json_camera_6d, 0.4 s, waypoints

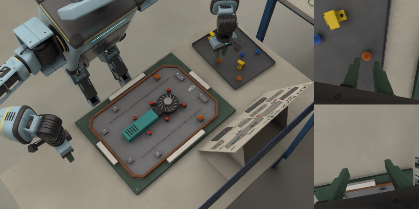R -344 177 1402, 3 49 87, -66 -65 39, 70. L 287 -228 1706, 3 49 87, -91 37 -18, 25. Base. Camera 1438, -3 -48 -87
{"right": {"position": [-0.344, 0.177, 1.402], "rotation": [-0.752, 0.587, -0.299, -0.658, -0.647, 0.385], "gripper": 0.070}, "left": {"position": [0.287, -0.228, 1.706], "rotation": [0.407, 0.793, -0.454, -0.913, 0.368, -0.175], "gripper": 0.025}, "base": [0.000, 0.000, 0.000]}

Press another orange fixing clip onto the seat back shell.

{"right": {"position": [-0.344, 0.177, 1.402], "rotation": [-0.752, 0.587, -0.299, -0.658, -0.647, 0.385], "gripper": 0.070}, "left": {"position": [0.287, -0.217, 1.727], "rotation": [0.408, 0.793, -0.453, -0.913, 0.369, -0.175], "gripper": 0.025}, "base": [0.000, 0.000, 0.000]}
